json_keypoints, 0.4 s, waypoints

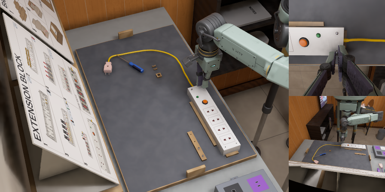R 527 -2 71, 0 0 -100, 6 -100 0, 4. Base. Camera 972 861 1124, -17 -63 -76, -96 28 -2
{"arm": {"points": [527.4, -2.4, 191.4, 526.4, 10.1, 71.5, 527.9, -14.0, 71.4]}, "base": [0.0, 0.0, 0.000]}

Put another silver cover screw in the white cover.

{"arm": {"points": [527.9, -1.5, 186.4, 528.4, 8.9, 66.5, 527.0, -11.0, 66.4]}, "base": [0.1, 0.0, 0.000]}
